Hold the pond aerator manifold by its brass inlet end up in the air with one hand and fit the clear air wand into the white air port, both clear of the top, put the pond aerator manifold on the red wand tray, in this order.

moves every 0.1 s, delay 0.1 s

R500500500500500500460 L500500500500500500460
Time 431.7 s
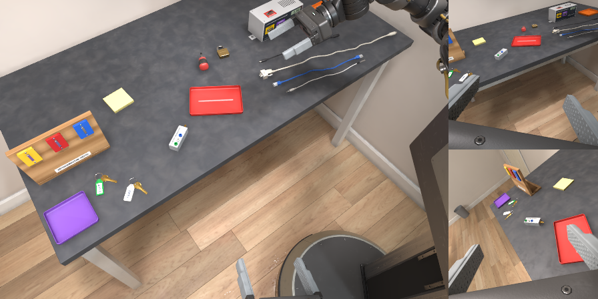C559 R536650420414541470479527594110e654644438 L522658283480538590595531508110e561664174

R498503500500500499460 L500499501501499499460
R494508501501501497460 L500497503501498497460
R487517503502501494460 L500494507503497494460
R480527505503502491460 L499490511504496491460
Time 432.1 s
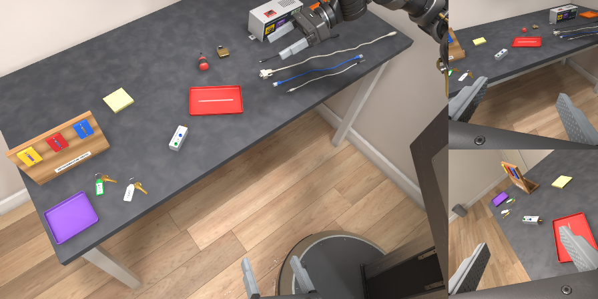C559 R535652420415543471481526595084e652643439 L522657283479538590595528510083e560664175

R473537507504503488460 L498488515506494488460
R469543507504504486467 L498485518507492486469
R472541507505503486500 L498486516507492486500
R480532506505502488500 L499489512505494489500
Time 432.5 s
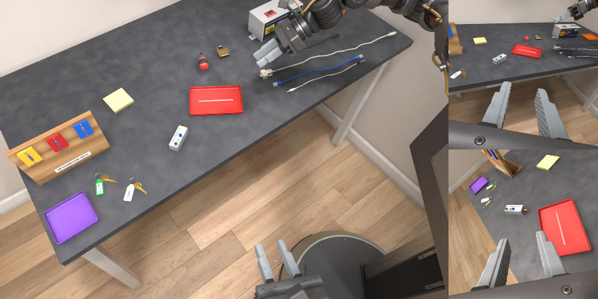C559 R523668423423559476489524596030e640636446 L521652290477533591597509521030e556665180

R485525504504502490500e467464515 L500491509504496491500
R486523503504502491500 L500491509504496492500
R488521505504501492500e470475508 L499492508504496493500
R490518506504501493500e477500501 L499494508504496494500
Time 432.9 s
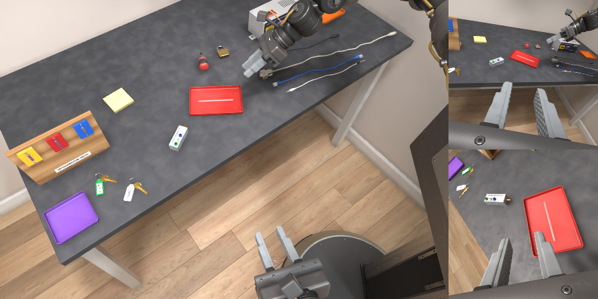C559 R516679425432571482494519598030e625622453 L521648294475531592596495528030e552664184

R491517504504500494500e481520496 L500494508503497494500
R492516502504500494500e481525494 L500493507503497494500
R492516501504500494500 L500493507503497494500
R490520503505499492500 L499492509504496492500
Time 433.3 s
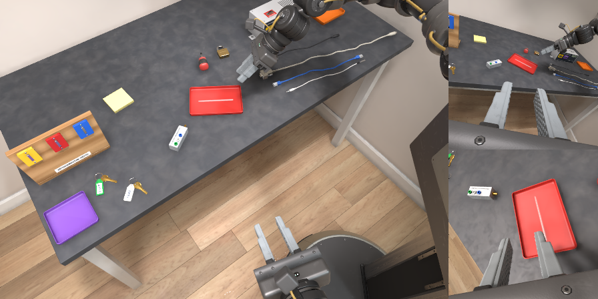C559 R513686427439578486496514599030e616626452 L521645297473529592594485532030e549665187

R487528505508499488500 L498489513506494488500
R486531505509498487500 L498486517507492485500
R488526503508498489500 L498484519507491484500
R492519502506499491500 L499484519508491484500
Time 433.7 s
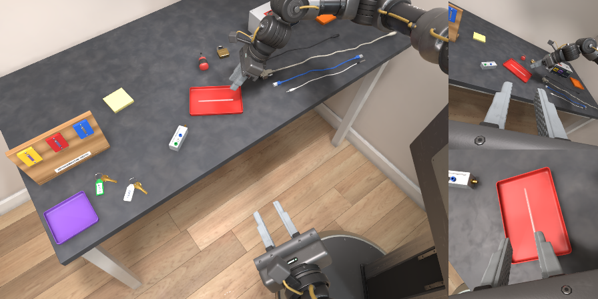C559 R507698428452587493495505600030e602638447 L520641303470527591586466538030e545664193

R496510502504500495500 L499485518508491485500
R499504501502500498500 L498487516508492485500
R501501500501500499500 L498488516508492484500
R500500500 L497490516508491484500
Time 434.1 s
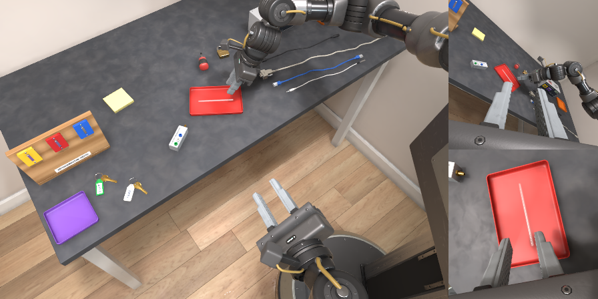C559 R506702429458591497495500600030e594641444 L519634311464524590570443543030e538661203

L496493515507491484500
L496495515507492484500
L497495515508492484500
L497496514508491484500
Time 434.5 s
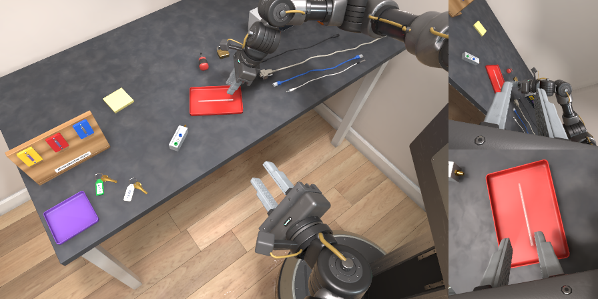C559 R506702429458591498495500600030e594641444 L517632317459523588549424543030e532657211

L496495514508491484500
L496496514507492484500
L496496515507492484500
L496496515508491484500
